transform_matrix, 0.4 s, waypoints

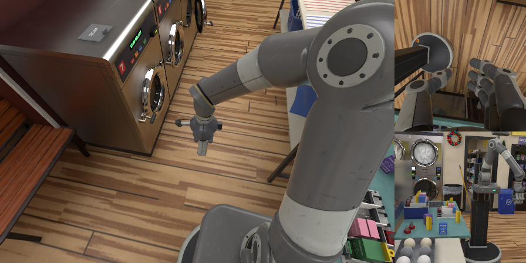R 396 259 1018, -5 -1 -100, 98 17 -5, 37, tips 0 -31 176, 30 29 178, 0 29 178, -30 29 178. Base. Head 15 56. Camera 8 176 1704, 54 15 -83, 27 -96 0
matrix: -0.171 0.984 -0.047 0.396 0.985 0.171 -0.008 0.259 0.000 -0.047 -0.999 1.018; gripper: 0.037; thumb: 0.000 -0.031 0.176; index: 0.030 0.029 0.178; middle: 0.000 0.029 0.178; ring: -0.030 0.029 0.178
base: 0.000 0.000 0.000
head: 0.270 0.978

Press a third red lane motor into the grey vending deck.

matrix: -0.171 0.984 -0.047 0.395 0.985 0.171 -0.007 0.258 0.001 -0.048 -0.999 1.018; gripper: 0.038; thumb: 0.000 -0.032 0.176
base: 0.029 0.000 -0.001
